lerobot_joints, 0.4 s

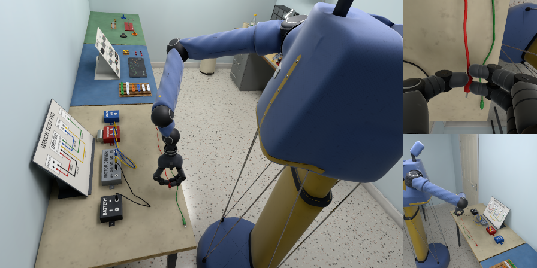R joints 68 21 -105 111 -65 -23 -22, 498 72 70, -7 17 -98, -96 -29 2, 0, tips 0 -14 158, 15 7 160, -15 10 160. Torso joints 932. Base. Camera 406 807 1017, -1 -77 -64, -99 -9 13
{"j1.pos": 68.1, "j2.pos": 20.9, "j3.pos": -105.4, "j4.pos": 111.0, "j5.pos": -64.8, "j6.pos": -23.2, "j7.pos": -21.9, "grip.pos": 0, "thumb_x.pos": 0.0, "thumb_y.pos": -13.8, "thumb_z.pos": 158.5, "index_x.pos": 15.2, "index_y.pos": 7.3, "index_z.pos": 160.1, "middle_x.pos": -15.2, "middle_y.pos": 10.4, "middle_z.pos": 160.0, "t1.pos": 931.9, "forward.pos": 0.0, "left.pos": 0.0, "turn_left.pos": 0.0}

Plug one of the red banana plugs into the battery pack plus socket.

{"j1.pos": 58.6, "j2.pos": 34.4, "j3.pos": -94.0, "j4.pos": 111.7, "j5.pos": -48.4, "j6.pos": -10.5, "j7.pos": -9.6, "grip.pos": 0, "thumb_x.pos": 0.0, "thumb_y.pos": 2.2, "thumb_z.pos": 148.5, "index_x.pos": 15.2, "index_y.pos": -5.1, "index_z.pos": 152.7, "middle_x.pos": -15.2, "middle_y.pos": -3.0, "middle_z.pos": 152.6, "t1.pos": 930.2, "forward.pos": 0.0, "left.pos": 0.2, "turn_left.pos": 0.1}
